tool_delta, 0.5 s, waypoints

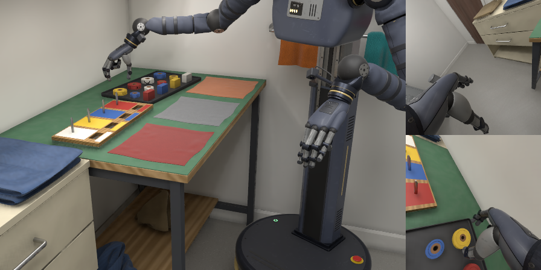R -342 518 1893, 1 100 0, -96 0 -29, 62, tips 15 10 125, 24 87 126, 6 87 125, -10 40 65, -21 39 59. L 280 483 1062, 0 100 0, 71 0 70, 96, tips 15 12 123, 21 -106 124, 4 -106 125, -13 -107 122, -28 -104 102. Base. Camera 596, 0 38 93, 100 0 0

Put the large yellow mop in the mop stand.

R500500509500500500507t500495500i500501500m500502501r500500501l500500500 L500500500
